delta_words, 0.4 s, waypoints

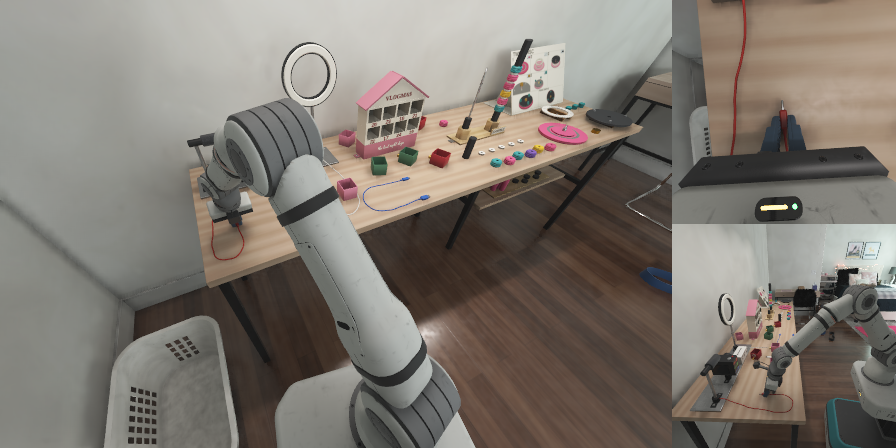R -314 593 587, -16 94 31, 90 1 44, 10. Camera 608, 0 72 70, 100 0 0

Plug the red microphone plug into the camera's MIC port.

R right 14 up 78 away 20 tipaway 0 close 9
